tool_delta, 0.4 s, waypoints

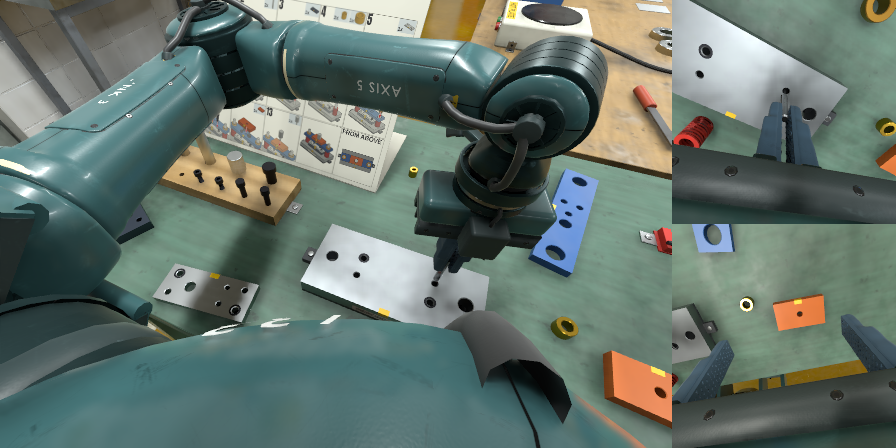R 367 230 108, 1 100 0, 91 0 -41, 110. L 135 317 191, -1 100 1, 99 1 -15, 6. Base. Head 24 52. Camera 410, 0 79 61, 100 0 0

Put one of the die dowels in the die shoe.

R500500500 L501501502499500500494 B500500500
